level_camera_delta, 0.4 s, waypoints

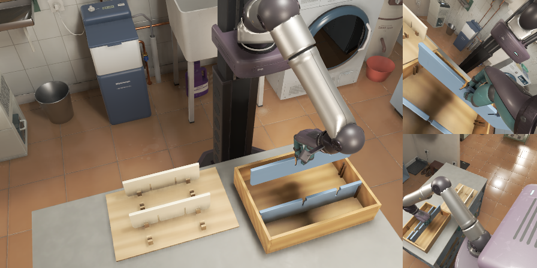R 274 940 742, 1 100 4, -46 -3 89, 0, tips 15 37 124, 21 52 126, 4 50 125, -13 47 122, -27 48 109. Base. Camera 1106, -2 74 67, 100 3 0

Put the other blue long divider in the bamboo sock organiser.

R495529498502499498500t498513495i499492497m500497498r501498499l500500500
